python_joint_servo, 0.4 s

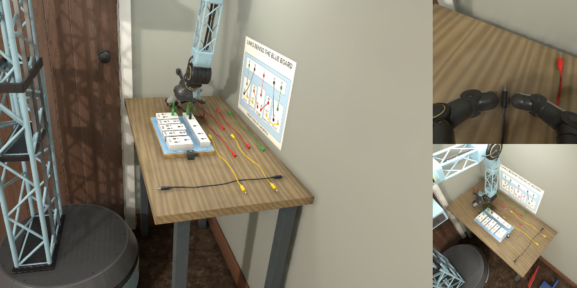R joints -1 89 3 97 84 41 -109, 509 230 27, -16 69 -70, 93 35 13, 14, tips 0 -20 158, 30 125 157, 0 17 160, -30 119 162. Torso joints 900. Camera 265 -1342 616, 24 86 -44, 97 -23 8
arm.servo_j([-0.018, 1.558, 0.058, 1.690, 1.467, 0.719, -1.901])
arm.gripper.move(0.014)
arm.move_thumb(0.000, -0.020, 0.158)
arm.move_index(0.030, 0.125, 0.157)
arm.move_middle(0.000, 0.017, 0.160)
arm.move_ring(-0.030, 0.119, 0.162)
torso.move(0.900)

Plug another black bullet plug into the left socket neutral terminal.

arm.servo_j([-0.018, 1.569, 0.056, 1.673, 1.462, 0.721, -1.893])
arm.move_ring(-0.030, 0.124, 0.157)
